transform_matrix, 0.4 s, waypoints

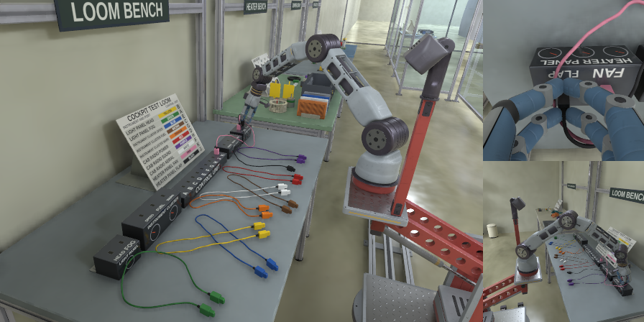R 927 -352 100, 30 -1 -95, 1 100 -1, 0, tips 18 -5 146, 18 6 145, -18 9 147, -18 -9 147. Base. Camera 420 1260 679, 28 -86 -44, -94 -33 4
matrix: -0.954 0.006 0.299 0.927 0.004 1.000 -0.007 -0.352 -0.299 -0.006 -0.954 0.100; gripper: 0.000; thumb: 0.018 -0.005 0.146; index: 0.018 0.006 0.145; middle: -0.018 0.009 0.147; ring: -0.018 -0.009 0.147
base: 0.000 0.000 0.000

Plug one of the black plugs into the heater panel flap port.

matrix: -0.959 -0.002 0.284 0.925 -0.002 1.000 0.001 -0.352 -0.284 0.000 -0.959 0.086; thumb: 0.018 0.004 0.141; index: 0.018 -0.009 0.138; middle: -0.018 -0.009 0.139; ring: -0.018 0.010 0.139
